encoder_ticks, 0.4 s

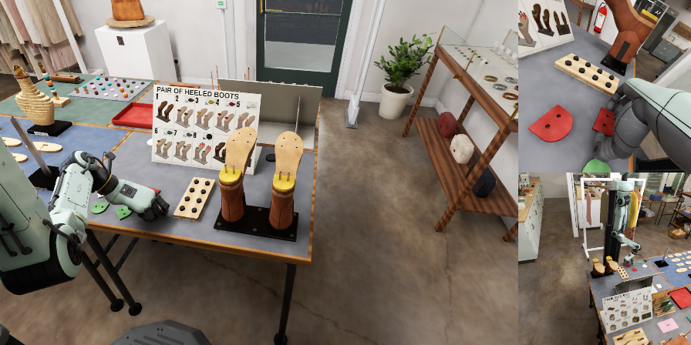R joints -37 -10 97 -36 -98 124, 392 66 5, 18 2 -98, 9 -100 -1, 35, tips 20 19 135, 21 94 137, 8 52 89, -13 49 80. Torso joints 760. Base. Camera -103 -450 714, 73 21 -65, 29 -96 1
1627,1930,3148,1637,932,3458,35,20,19,135,21,94,137,8,52,89,-13,49,80,760,0,0,2048

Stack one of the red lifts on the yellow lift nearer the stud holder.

1623,1932,3138,1635,932,3469,29,21,23,131,20,92,133,8,52,89,-13,48,80,759,0,0,2048
